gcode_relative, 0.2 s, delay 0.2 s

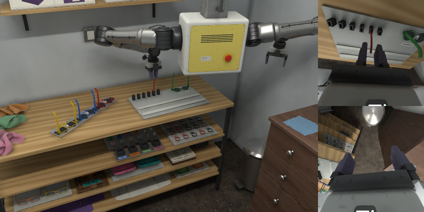R 241 -520 245, 0 0 -100, -57 -82 0, 94. L 341 251 154, 0 0 -100, 31 -95 0, 21. Base. Camera -1389 459 959, 85 -12 -51, -14 -99 0

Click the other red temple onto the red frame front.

T2 G91 G1 X0.2 Y0.1 Z-23.9
